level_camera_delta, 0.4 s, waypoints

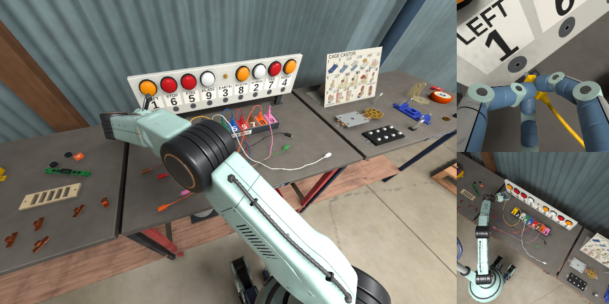R -314 450 581, 5 54 84, 61 65 -46, 3, tips 0 -4 140, 12 4 144, -12 0 143. Base. Head -18 50. Camera 567, 0 76 65, 100 0 0

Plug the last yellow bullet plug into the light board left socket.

R498498505499500500497t500502499i482496490m521500489 B500500500 E500500
